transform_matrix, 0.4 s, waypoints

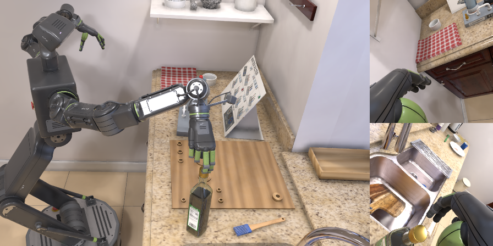R 384 -704 320, 0 0 -100, -24 -97 0, 51, tips 15 14 125, 23 80 125, 6 80 126, -10 40 66, -21 40 59. L 259 402 250, 0 -1 -100, -100 0 0, 96, tips 15 12 123, 21 -106 124, 4 -106 125, -13 -107 122, -28 -104 102. Base. Camera -36 -1405 1022, 36 74 -57, 92 -40 7
right matrix: 0.970 -0.241 0.003 0.384 -0.241 -0.970 0.002 -0.704 0.003 -0.003 -1.000 0.320; gripper: 0.051; thumb: 0.015 0.014 0.125; index: 0.023 0.080 0.125; middle: 0.006 0.080 0.126; ring: -0.010 0.040 0.066; little: -0.021 0.040 0.059
left matrix: 0.002 -1.000 0.003 0.259 -1.000 -0.003 -0.006 0.402 0.006 -0.003 -1.000 0.250; gripper: 0.096; thumb: 0.015 0.012 0.123; index: 0.021 -0.106 0.124; middle: 0.004 -0.106 0.125; ring: -0.013 -0.107 0.122; little: -0.028 -0.104 0.102
base: 0.000 0.000 0.000

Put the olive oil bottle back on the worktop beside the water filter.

right matrix: 0.970 -0.241 0.009 0.389 -0.241 -0.970 -0.001 -0.705 0.009 -0.002 -1.000 0.319; thumb: 0.015 0.013 0.125; little: -0.022 0.040 0.058
left matrix: 0.003 -1.000 0.003 0.260 -1.000 -0.003 -0.006 0.402 0.006 -0.003 -1.000 0.250
